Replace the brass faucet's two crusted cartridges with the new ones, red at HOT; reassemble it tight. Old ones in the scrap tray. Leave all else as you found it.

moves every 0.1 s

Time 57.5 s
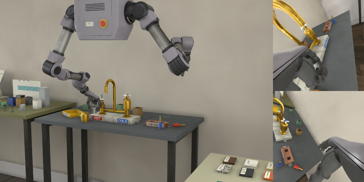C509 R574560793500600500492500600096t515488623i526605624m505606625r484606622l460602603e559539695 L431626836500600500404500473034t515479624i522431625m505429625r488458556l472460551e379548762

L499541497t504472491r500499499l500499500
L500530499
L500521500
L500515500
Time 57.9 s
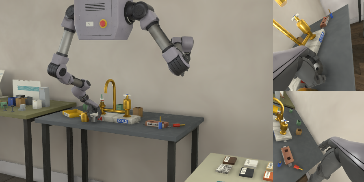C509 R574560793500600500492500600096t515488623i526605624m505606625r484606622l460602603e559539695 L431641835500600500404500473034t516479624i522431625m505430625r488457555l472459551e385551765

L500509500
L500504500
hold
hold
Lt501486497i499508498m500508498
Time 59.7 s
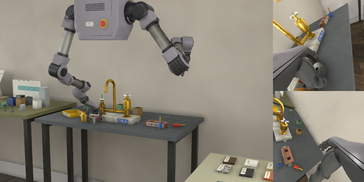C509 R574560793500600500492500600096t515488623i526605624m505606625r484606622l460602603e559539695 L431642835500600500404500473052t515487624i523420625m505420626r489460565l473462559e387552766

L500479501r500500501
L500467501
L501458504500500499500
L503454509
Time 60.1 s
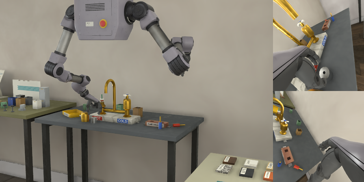C509 R574560793500600500492500600096t515488623i526605624m505606625r484606622l460602603e559539695 L431629836500600501404500473052t515487624i523420625m505420626r489460566l473462560e381549763

L507454518
L510458525500500499500
L512464531
L513469536500500499500
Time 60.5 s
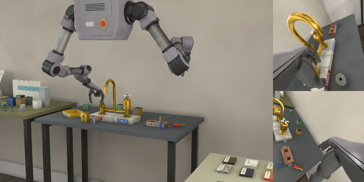C509 R574560793500600500492500600096t515488623i526605624m505606625r484606622l460602603e559539695 L435611846501600501404501473052t515487624i523420625m505420626r489460566l473462560e377548770

L515470540500500499500
L516473540500500499500
L514485535500500499500
L509505524
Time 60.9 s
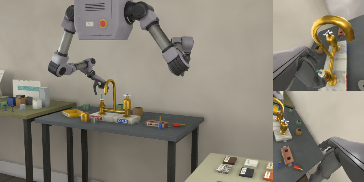C509 R574560794500600500492500600096t515488623i526605624m505606625r484606622l460602603e559539695 L441600863502600501404503473052t515487624i523420625m505420626r489460566l473462560e383550785

L505522512500500499500
L502529504
L500528501
L500522500
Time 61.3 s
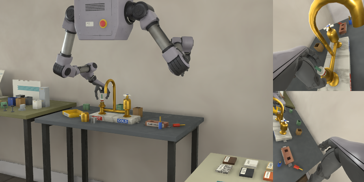C509 R574560793500600500492500600096t515488623i526605624m505606625r484606622l460602603e559539695 L442611866503600500404503473052t515487624i523420625m505420626r489460566l473462560e389552787

L500513499
L500505500
hold
L500500500
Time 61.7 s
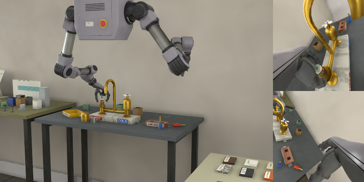C509 R574560793500600500492500600096t515488623i526605624m505606625r484606622l460602603e559539695 L442615866503600501404503473052t515487624i523420625m505420626r489460566l473462560e390552787

hold
Lt500496500i500504500m500504500
Lt500495500i500505500m500505500
Lt500495500i500505500m500505500
Lt500496500i500505500m500506500
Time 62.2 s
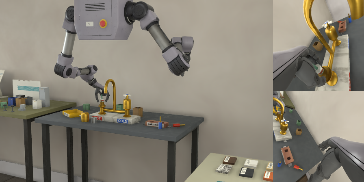C509 R574560793500600500492500600096t515488623i526605624m505606625r484606622l460602603e559539695 L442615866503600501404503473042t515482624i523425625m505425626r489460566l473462560e390552787

Lt500496500i500505500m500506500
Lt500496500i500505500m500506500
Lt500496500i500505500m500506500
Lt500496500i500505500m500506500
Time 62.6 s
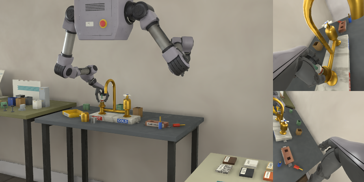C509 R574560793500600500492500600096t515488623i526605624m505606625r484606622l460602603e559539695 L442615866503600501404503473030t515477624i522432625m505433626r489460566l473462560e390552787

Lt500496500i500505500m500506500
Lt500496500i500505500m500506500
Lt500496500i499505500m500506500
Lt500496500i499505500m500501499
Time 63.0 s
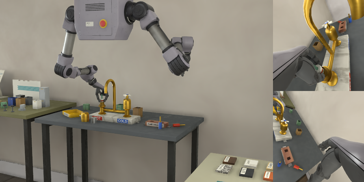C509 R574560793500600500492500600096t515488623i526605624m505606625r484606622l460602603e559539695 L443614866504600501404504473020t515473624i522438626m505438627r489460566l473462560e390552787

Lt500496500i499506500m500500499
Lt500501500i499506500
Lt500493498i500504498m500505498
Lt502477492i499512495m500513495r500500497l500500498
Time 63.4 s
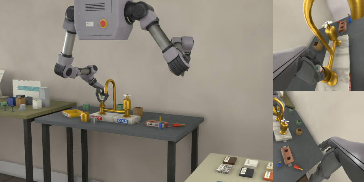C509 R574560793500600500492500600096t515488623i526605624m505606625r484606622l460602603e559539695 L442615866503600501404503473016t515471624i522441626m505439625r489460566l473462560e390552787

Lt504463483i499518491m500518491
Lt504468487i499517493m500515493r500500497l500500497
L500497500t504470488r500500497
L500492500r500500497l500500498
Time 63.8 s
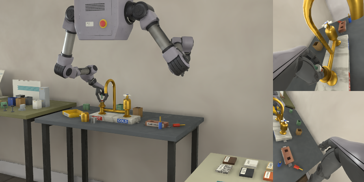C509 R574560793500600500492500600096t515488623i526605624m505606625r484606622l460602603e559539695 L442614866503600501404503473013t515469624i521441625m505440625r489460562l473462557e390552787

L500487501t504468486i499518493m500516492r500500497l500500498
L500483501t505465483i498520491m500518490r500500497l500500498
L500482501t505461480i498522490m500520489l500500498
L500481501t506459478i498523489m500521488r500499497l500499498
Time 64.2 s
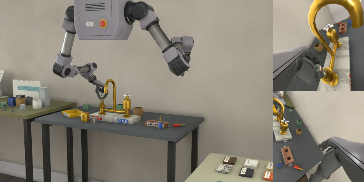C509 R574560793500600500492500600096t515488623i526605624m505606625r484606622l460602603e559539695 L442609866503600501404503473013t515468624i521441625m505440625r489460558l473462554e388552787

L500478501l500499498
L499478501500499500500t506460479l500499498
L490488504500497500500r500499499l500499498
L477496510500494500500
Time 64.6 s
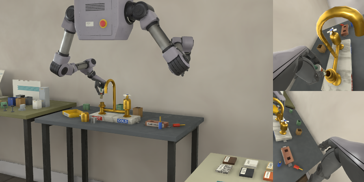C509 R574560793500600500492500600096t515488623i526605624m505606625r484606622l460602603e559539695 L439602867503600501405504470012t515468624i521441625m505440625r488459556l472461551e384550788

L464503515500492500500
L457509518500491500500r500498499l500499499
L455514519500491500500
L455515520500491500500
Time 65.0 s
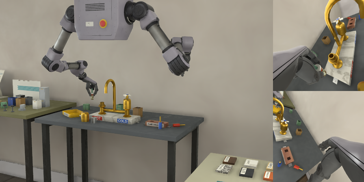C509 R574560793500600500492500600096t515488623i526605624m505606625r484606622l460602603e559539695 L424605874503600501409503459012t515468624i521441625m505440625r488457555l472460551e370542792

L455514520500491500500
L455514519500492500500
L455514519500492501500
L456515520501491501500
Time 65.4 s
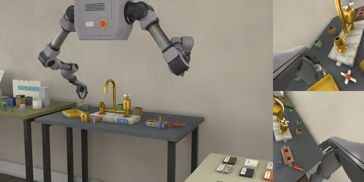C509 R574560793500600500492500600096t515488623i526605624m505606625r484606622l460602603e559539695 L404612882503600501415503448012t515468624i521441625m505440625r488457555l472460550e363536797

L461520517501491500500
L470528512500491500500
L483529507500493500500
L494523503
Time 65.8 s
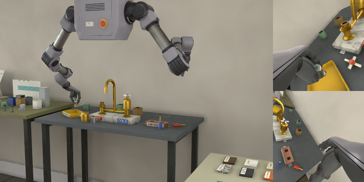C509 R574560793500600500492500600096t515488623i526605624m505606625r484606622l460602603e559539695 L390624888504600502422504437012t515468624i521441625m505440625r488457555l472460550e367536803

L499514501500499501500
hold
hold
hold
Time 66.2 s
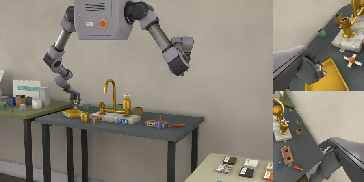C509 R574560793500600500492500600096t515488623i526605624m505606625r484606622l460602603e559539695 L390626888503600502423503437012t515468624i521441625m505440625r488457555l472460550e370538804

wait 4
L500499501
hold
hold
hold
L500506502
L500512504
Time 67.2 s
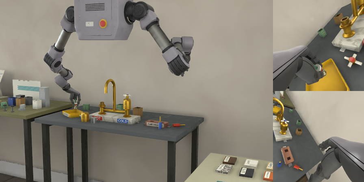C509 R574560793500600500492500600096t515488623i526605624m505606625r484606622l460602603e559539695 L390627889503600502423503437012t515468624i521441625m505440625r488457555l472460550e371538805

L501515504
L501514502
L500514500
L500515500
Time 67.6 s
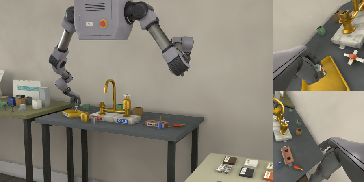C509 R574560793500600500492500600096t515488623i526605624m505606625r484606622l460602603e559539695 L390633890503600502423503437012t515468624i521441625m505440625r488457555l472460550e378539810

L499513501
L500511501
L500506500
hold
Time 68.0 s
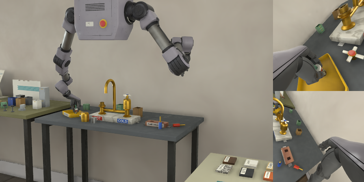C509 R574560793500600500492500600096t515488623i526605624m505606625r484606622l460602603e559539695 L390638890503600502423504437012t515468624i521441625m505440625r488457555l472460550e383539816

hold
hold
Lt505469486i499518492m500517491
Lt502489497i499506498m500506498
Lt500501500i500499500m500499500
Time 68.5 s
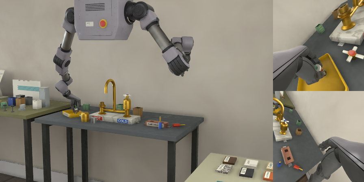C509 R574560793500600500492500600096t515488623i526605624m505606625r484606622l460602603e559539695 L390638890503600502423503437013t515469624i521441625m505440625r488457555l472460550e383539816

L500501500
Li500499500m500499500
Lt500500499
Lt500502500i500498500m500497500
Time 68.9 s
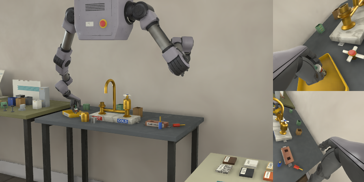C509 R574560793500600500492500600096t515488623i526605624m505606625r484606622l460602603e559539695 L390638890503600502423503437017t515470624i522439626m505438625r488457555l472460550e383539816

Lt500506500i501492500m500493500r500501503l500501503
Lt500509500i501487499m500489499r500501505l501502505
Lt500507501i501491500m500492500r500501505l501502506
Lt500503501m500497500r500501505l500502505
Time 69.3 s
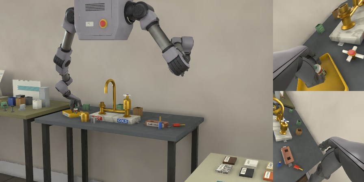C509 R574560793500600500492500600096t515488623i526605624m505606625r484606622l460602603e559539695 L390638890503600502423503437036t515478624i523428625m505428625r488458560l473462555e383539816

Lr500501505l500501504
L500498500i500501500r500501504
L500492500r500501503
L499485500r500501502l500500501
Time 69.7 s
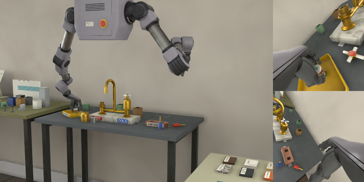C509 R574560793500600500492500600096t515488623i526605624m505606625r484606622l460602603e559539695 L390637890503600502423503437036t515479625i523428625m505428625r489459565l473463559e381539814

L499473500
L501463498
L506463490500505500500
L513470480500511500500
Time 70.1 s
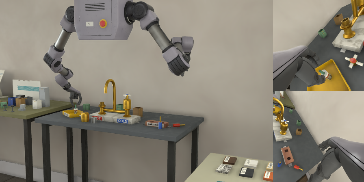C509 R574560793500600500492500600096t515488623i526605624m505606625r484606622l460602603e559539695 L391623888502600502421503439036t515479625i523428625m505428625r489460566l473463560e368537803

L521482468500514500500
L526494459500515500500
L529500455500515500500
L530500455499515500500
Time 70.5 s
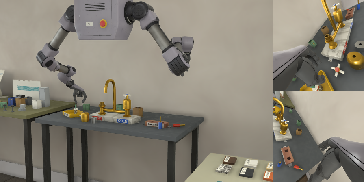C509 R574560793500600500492500600096t515488623i526605624m505606625r484606622l460602603e559539695 L402618872502600502409502458036t515479625i523428625m505428625r489460566l473463560e361536792

L529500456499515500500
L528500456499515500500
L529500455500515500500
L529500456500515500500
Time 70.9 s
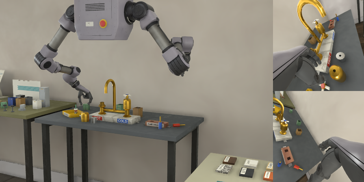C509 R574560793500600500492500600096t515488623i526605624m505606625r484606622l460602603e559539695 L414618853501600501402501479036t515479625i523428625m505428625r489460566l473463560e362539780

L529500456499514500500
L529499456499514500500
L529500455499515500500
L529500456499515500500
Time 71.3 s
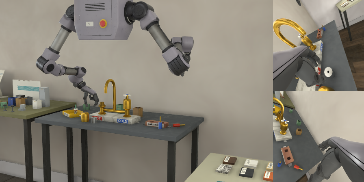C509 R574560793500600500492500600096t515488623i526605624m505606625r484606622l460602603e559539695 L426618836501600501400501498036t515479625i523428625m505428625r489460566l473463560e369544767

L530499456500515500500
L530499456500515501500
L527500458499514501500
L525500461499513500500
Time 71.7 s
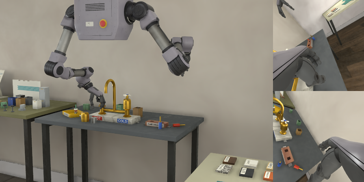C509 R574560793500600500492500600096t515488623i526605624m505606625r484606622l460602603e559539695 L440618814500600501403500523036t515479625i523428625m505428625r489460566l473463560e386549751

L519500471499509500500
L513500482499506501500
L506500492
L502500497500501500500
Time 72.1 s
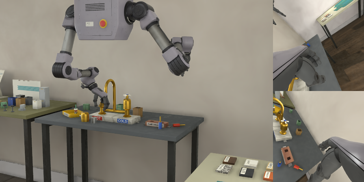C509 R574560793500600500492500600096t515488623i526605624m505606625r484606622l460602603e559539695 L446618805500600500406500533036t515479625i523428625m505428625r489460566l473463560e398550744

hold
hold
B500500499
B502494491
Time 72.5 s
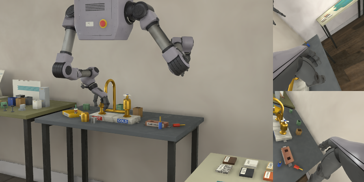C509 R574560793500600500493500600096t515488623i526605624m505606625r484606622l460602603e559539695 L446618805500600500406500533036t515479625i523428625m505428625r489460566l473463560e398550744

B504482476
B505469460
B507459447
L501500499 B508452437
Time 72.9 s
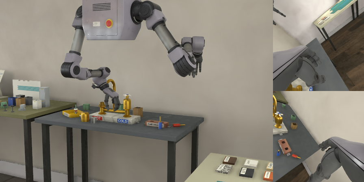C509 R594560773500600500506500600096t515488623i526605624m505606625r484606622l460602603e565539681 L468618802500600500411500545036t515479625i523428625m505428625r489460566l473463560e410550746

B508449431
B508450433
B507452437
B506460448
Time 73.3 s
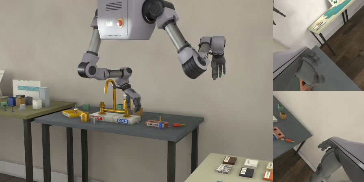C509 R619559738500600500525499597096t515488623i526605624m505606625r484606622l460602603e572539653 L501617790500600500421500562036t515479625i523428625m505428625r489460566l473463560e433550748

B505470459
B504482474
B503494489
B508500493
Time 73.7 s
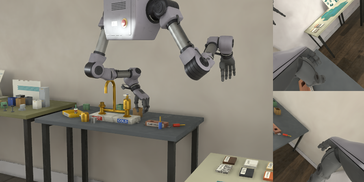C509 R625560725500600500532500595096t515488623i526605624m505606625r484606622l460602603e573539640 L511618786500600500426500567036t515479625i523428625m505428625r489460566l473463560e443550748

B520500487
B534498477
B546497467
B554496461
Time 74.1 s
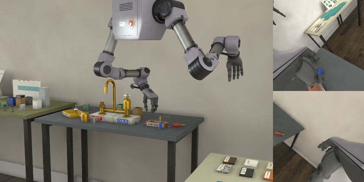C509 R637560725500600500539500592096t515488623i526605624m505606625r484606622l460602603e578539644 L529617794500600500431500573036t515479625i523428625m505428625r489460566l473463560e455550759

B560496456
B563495454
B564495453
B560495456
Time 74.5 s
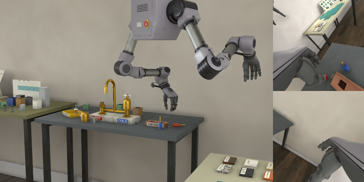C509 R660559721500600500551499586096t515488623i526605624m505606625r484606622l460602603e589539649 L562617804500600500442500581036t515479625i523428625m505428625r489460566l473463560e483550779

B554496461
B548497465
B537498473
B524499482
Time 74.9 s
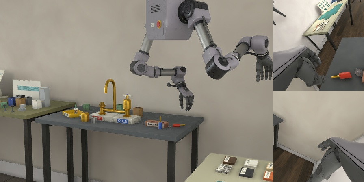C509 R674559716500600500559499581096t515488623i526605624m505606625r484606622l460602603e599539651 L584617808500600500449500586036t515479625i523428625m505428625r489460566l473463560e507550792

B512499491
hold
hold
hold
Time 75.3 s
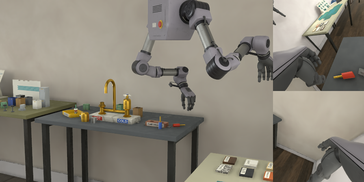C509 R676560715500600500560500580096t515488623i526605624m505606625r484606622l460602603e600539651 L587618808500600500451500587036t515479625i523428625m505428625r489460566l473463560e511550794

hold
hold
L498505500t500498500i500501500
L497511501500499500500t500495500i500505500m500504500
